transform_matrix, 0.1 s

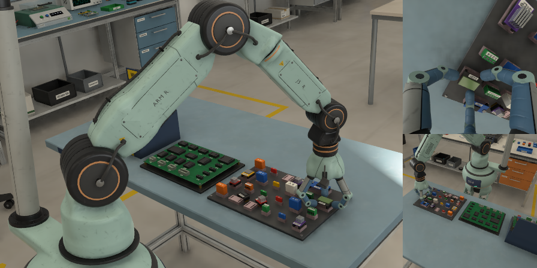R 477 -219 12, 1 1 -100, -1 100 1, 42, tips 0 -29 133, 25 15 132, -25 15 132. Base. Camera -464 -789 740, 62 66 -43, 69 -71 -9
matrix: -1.000 -0.007 0.011 0.477 -0.007 1.000 0.008 -0.219 -0.011 0.008 -1.000 0.012; gripper: 0.042; thumb: 0.000 -0.029 0.133; index: 0.025 0.015 0.132; middle: -0.025 0.015 0.132
base: 0.000 0.000 0.000

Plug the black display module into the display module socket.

gripper: 0.032; thumb: 0.000 -0.023 0.133; index: 0.021 0.013 0.133; middle: -0.021 0.013 0.133
